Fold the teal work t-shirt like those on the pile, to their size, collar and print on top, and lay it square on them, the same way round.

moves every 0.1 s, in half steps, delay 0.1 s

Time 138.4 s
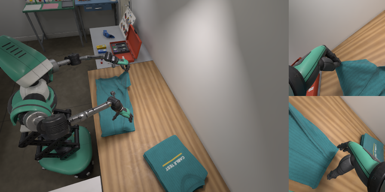C548 R466741411470595491590531530096t515488623i521606624m504606625r487607622l472604602e401665348 L467732532523597508408525471000t513456624i521453625m505451627r487453622l472451609e353712542

L503502501501500497500
hold
L498498501
hold
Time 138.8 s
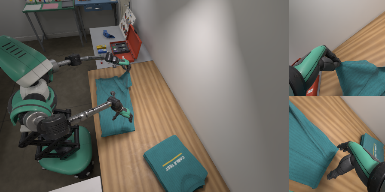C548 R466741411470595491590531530096t515488623i521606624m504606625r487607622l472604602e401665348 L469733533525596508408526471000t513456624i521453625m505451627r487453622l472451609e353713542

hold
hold
hold
hold
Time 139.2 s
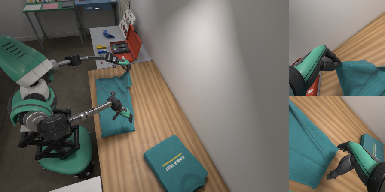C548 R466741411470595491590531530096t515488623i521606624m504606625r487607622l472604602e401665348 L469732533525596508408526471000t513456624i521452625m505451627r487453622l472451609e353713542

hold
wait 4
L491500497
L480500494502500499500
L471502492501498497500
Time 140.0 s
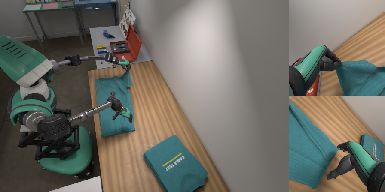C548 R466741411470595491590531530096t515488623i521606624m504606625r487607622l472604602e401665347 L468732533525596508408526471000t513456624i521452625m505451627r487453622l472451609e353713542

L469502492501498497500
L467502490501500497500
L467506490501500497500e469500518
L465508489502500496500
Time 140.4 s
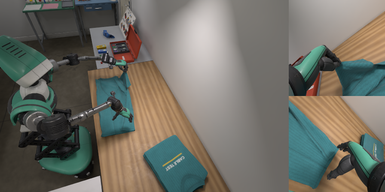C548 R466741411470595491590531530096t515488623i521606624m504606625r487607622l472604602e401665348 L462733531527596509409529471000t513456624i521452625m505451627r487453622l472451609e347715546

L462508489502500496500
L459510488501500497500
L459510488501500494500
L458512486
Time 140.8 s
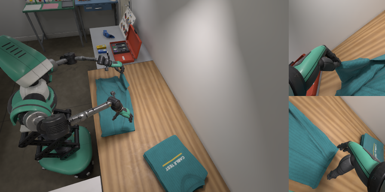C548 R466741411470595491590531530096t515488623i521606624m504606625r487607622l472604602e401665348 L454735529530595510410532471000t513456624i521452625m505451627r487453622l472451609e340715549

L458512486502500496500
L459514488502500496500
L459520488501500494500
L461524487501500494500
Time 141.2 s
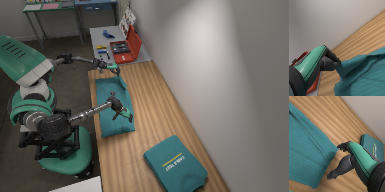C548 R466741411470595491590531530096t515488623i521606624m504606625r487607622l472604602e401665348 L445738526534594511411535471000t513456624i521452625m505451627r487453622l472451609e331716552

L460526485502500496500
L461528487502500496500
L461530487501500494500
L464530488501502494500
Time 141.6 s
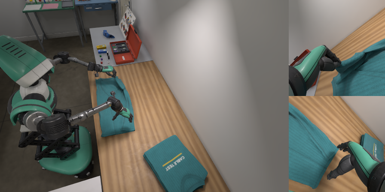C548 R466741411470595491590531530096t515488623i521606624m504606625r487607622l472604602e401665348 L437744523537592513413539471000t513456624i521452625m505451627r487453622l472451609e323717554

L464530488
L465528489501500497500
L467528490502500496500e474492505
L469528489502500496500
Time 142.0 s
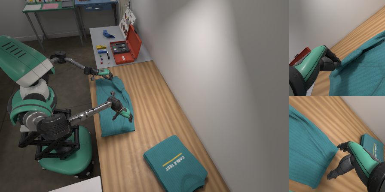C548 R466741411470595491590531530096t515488623i521606624m504606625r487607622l472604602e401665348 L429750521540591513414542472000t513456624i521452625m505451627r487453622l472451609e316717555

L470526491
L473526491501500497500
L476524492
L477524491
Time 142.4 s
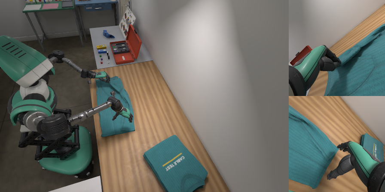C548 R466741411470595491590531530096t515488623i521606624m504606625r487607622l472604602e401665348 L423756519543589514415545472000t513456624i521452625m505451627r487453622l472451609e311716556

L478522492501500497500
L480520494
L482516495
L491508497
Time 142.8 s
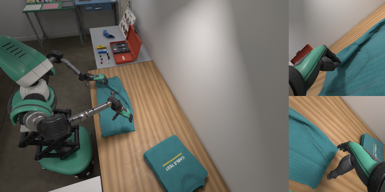C548 R466741411470595491590531530096t515488623i521606624m504606625r487607622l472604602e401665348 L418761517544589514416546472000t513456624i521452625m505451627r487453622l472451609e308716555

L497504499
hold
hold
L500498500502500499500
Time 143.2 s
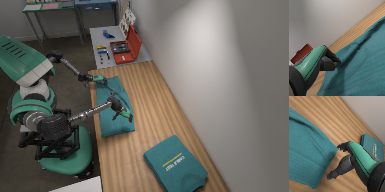C548 R466741411470595491590531530096t515488623i521606624m504606625r487607622l472604602e401665347 L417762517544589514416546472000t513456624i521452625m505451627r487453622l472451609e307716555

hold
hold
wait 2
L496502498
L493504497498500501500
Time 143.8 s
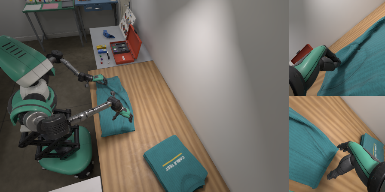C548 R466741411470595491590531530096t515488623i521606624m504606625r487607622l472604602e401665348 L417762517545588515416547473000t513456624i521452625m505451627r487453622l472451609e307716555

L491506497498500504500
L488506496
L485506495500500504500
L485506495499502506500
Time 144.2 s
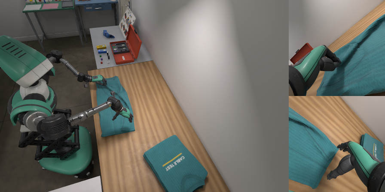C548 R466741411470595491590531530096t515488623i521606624m504606625r487607622l472604602e401665348 L414764516543589514415545472000t513456624i521452625m505451627r487453622l472451609e307716556

L485508495499502506500
L485508495499500506500
L488508496499500506500
L488506496499500506500
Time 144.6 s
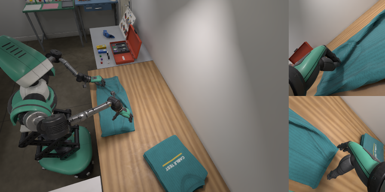C548 R466741411470595491590531530096t515488623i521606624m504606625r487607622l472604602e401665348 L412765515540591513413542473000t513456624i521452625m505451627r487453622l472451609e305715556

L488504496499500506500
L491504497498500504500
hold
L498500501
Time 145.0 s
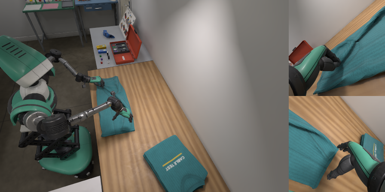C548 R466741411470595491590531530096t515488623i521606624m504606625r487607622l472604602e401665348 L409767514536592511412538472000t513456624i521452625m505451627r487453622l472451609e305714556

hold
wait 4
Lt506467482i497519491m500512493r500499500l500499500
L499498498t504479490i498511495m499507495r500498500l500498500
Lt503500498i500496499m499493500r500492500l500493500
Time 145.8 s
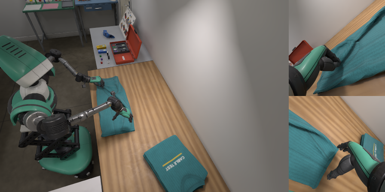C548 R466741411470595491590531530096t515488623i521606624m504606625r487607622l472604602e401665348 L409767514536593511412538472000t513456624i521452625m505451627r487453621l472451609e304714556

L497498499t503502501i500494502m501498499r500496500l500496500
L497498499t503509501i501492501m501492499r500492500l500493500
L496496498t503507502i500497500m501497499r500497500l500496500
Lt501511500i500495498m501491499r500492500l499492500
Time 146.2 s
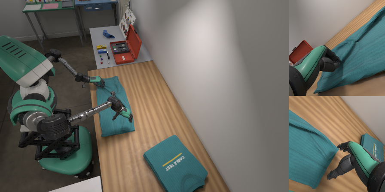C548 R466741411470595491590531530096t515488623i521606624m504606625r487607622l472604602e401665348 L409766514536592511412538472000t514459624i521445627m504447626r487447621l472445609e304714556

L497498499t500501500i501496500m500499500r500499500l500499500
L497498499501500502500t499504499i501492499m500496500r500494500l500495500
L496498498t499500500i500497500m500500501r500498500l501498500
L496496498t500507500i500493499m500493500r500492500l500492500
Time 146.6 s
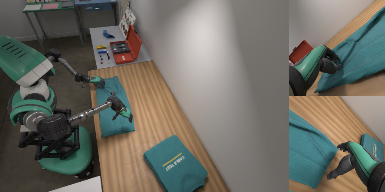C548 R466741411470595491590531530096t515488623i521606624m504606625r487607622l472604602e401665348 L408766514536593512412538472009t515465625i521441626m504441625r487442621l472440609e304713556

Lt500502500i500498499m500498500r500498500l500497500
Lt500507500i500493500m500493500r500493500l500493500
L498496501t500502500i500498500m500499500r500499500l500498500
L498488501498498501500t500507500i500493500m500493500r500493500l500493500
